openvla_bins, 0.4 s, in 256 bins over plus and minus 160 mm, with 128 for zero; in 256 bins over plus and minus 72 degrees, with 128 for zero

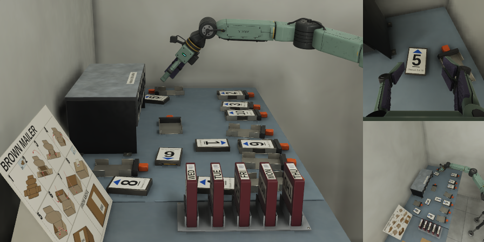R -55 -178 1931, -62 68 39, 25 -30 92, 81. Base. Camera 549, 0 -95 -32

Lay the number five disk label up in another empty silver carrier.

91 152 129 128 133 130 173 128 128 128
